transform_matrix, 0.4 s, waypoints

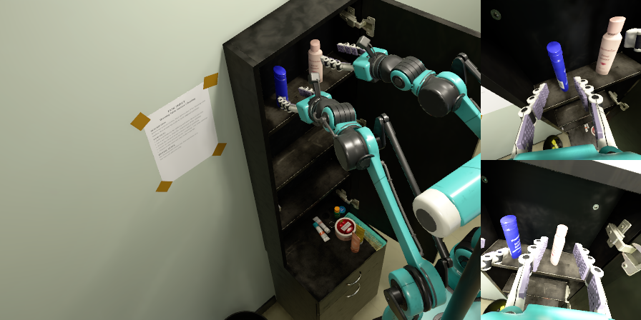R 600 -164 1049, 94 2 -33, 2 -100 0, 56. L 605 -6 994, 85 -18 -49, -21 -98 0, 55. Camera -187 649 2102, 53 -29 -80, -63 -77 -13
right matrix: 0.331 0.017 0.943 0.600 0.004 -1.000 0.017 -0.164 0.944 -0.002 -0.331 1.049; gripper: 0.056
left matrix: 0.484 -0.206 0.850 0.605 -0.102 -0.978 -0.179 -0.006 0.869 0.000 -0.495 0.994; gripper: 0.055

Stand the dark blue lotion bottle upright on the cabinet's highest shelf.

right matrix: 0.341 0.017 0.940 0.538 0.002 -1.000 0.017 -0.164 0.940 -0.004 -0.341 1.051
left matrix: 0.491 -0.201 0.848 0.544 -0.099 -0.980 -0.175 0.007 0.865 0.002 -0.501 0.996
